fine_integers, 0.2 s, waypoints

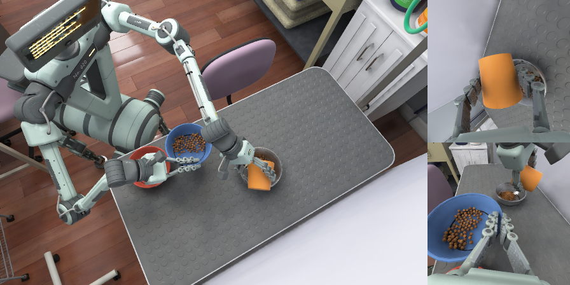R 592 -172 964, 67 55 -50, 55 -82 -16, 5. L 799 -130 959, 65 -6 -76, -76 -9 -65, 72. Camera 734 -392 1779, -13 35 -93, 93 37 1
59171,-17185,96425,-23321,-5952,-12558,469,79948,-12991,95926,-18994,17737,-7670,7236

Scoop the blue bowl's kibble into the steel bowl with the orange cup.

59147,-17153,96481,-23304,-5926,-12541,36,79928,-12964,95934,-18996,17737,-7669,6269
